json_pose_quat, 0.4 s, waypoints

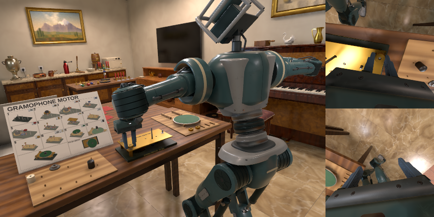R 267 -371 975, -1 0 -100, -58 -82 0, 101. L 200 441 870, 0 0 -100, -7 100 0, 27. Base. Camera -621 671 1272, 86 -42 -28, -45 -89 -6
{"right": {"position": [0.267, -0.371, 0.975], "rotation": [0.000, -0.953, 0.302, 0.003], "gripper": 0.101}, "left": {"position": [0.200, 0.441, 0.870], "rotation": [0.000, -0.036, 0.999, 0.001], "gripper": 0.027}, "base": [0.000, 0.000, 0.000]}

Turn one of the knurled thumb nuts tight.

{"right": {"position": [0.268, -0.370, 0.976]}, "left": {"position": [0.200, 0.442, 0.870], "rotation": [0.000, 0.022, 1.000, 0.001], "gripper": 0.020}, "base": [0.000, 0.000, -0.001]}
